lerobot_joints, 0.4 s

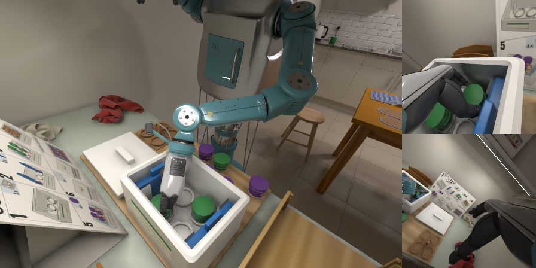R joints 129 22 -80 110 90 -99 88, 405 -38 495, 0 0 -100, 100 0 0, 96, tips 15 -12 123, 21 106 124, 4 106 125. L joints 61 34 -70 70 24 -70 105, 633 308 81, 22 -14 -97, -56 -83 0, 34, tips 15 -13 124, 15 -80 125, 6 -45 63. Torso joints 348. Camera 764 555 501, -57 -58 -59, -75 66 8
{"right_j1.pos": 128.9, "right_j2.pos": 21.9, "right_j3.pos": -80.5, "right_j4.pos": 109.8, "right_j5.pos": 89.6, "right_j6.pos": -98.9, "right_j7.pos": 87.7, "right_grip.pos": 100, "right_thumb_x.pos": 15.0, "right_thumb_y.pos": -12.0, "right_thumb_z.pos": 123.1, "right_index_x.pos": 21.2, "right_index_y.pos": 105.6, "right_index_z.pos": 124.2, "right_middle_x.pos": 4.0, "right_middle_y.pos": 106.3, "right_middle_z.pos": 125.3, "left_j1.pos": 61.2, "left_j2.pos": 33.9, "left_j3.pos": -70.2, "left_j4.pos": 69.9, "left_j5.pos": 24.0, "left_j6.pos": -69.8, "left_j7.pos": 105.2, "left_grip.pos": 35, "left_thumb_x.pos": 15.1, "left_thumb_y.pos": -13.2, "left_thumb_z.pos": 124.0, "left_index_x.pos": 15.0, "left_index_y.pos": -79.7, "left_index_z.pos": 125.4, "left_middle_x.pos": 6.4, "left_middle_y.pos": -44.6, "left_middle_z.pos": 63.1, "t1.pos": 348.5}

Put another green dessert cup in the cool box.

{"right_j1.pos": 128.9, "right_j2.pos": 21.9, "right_j3.pos": -80.5, "right_j4.pos": 109.8, "right_j5.pos": 89.6, "right_j6.pos": -98.8, "right_j7.pos": 87.7, "right_grip.pos": 100, "right_thumb_x.pos": 15.0, "right_thumb_y.pos": -12.0, "right_thumb_z.pos": 123.1, "right_index_x.pos": 21.2, "right_index_y.pos": 105.6, "right_index_z.pos": 124.3, "right_middle_x.pos": 4.0, "right_middle_y.pos": 106.3, "right_middle_z.pos": 125.3, "left_j1.pos": 60.8, "left_j2.pos": 33.5, "left_j3.pos": -70.3, "left_j4.pos": 69.3, "left_j5.pos": 23.5, "left_j6.pos": -69.2, "left_j7.pos": 105.5, "left_grip.pos": 19, "left_thumb_x.pos": 16.1, "left_thumb_y.pos": -23.6, "left_thumb_z.pos": 123.1, "left_index_x.pos": 16.1, "left_index_y.pos": -69.4, "left_index_z.pos": 124.5, "left_middle_x.pos": 6.4, "left_middle_y.pos": -44.6, "left_middle_z.pos": 63.0, "t1.pos": 348.5}
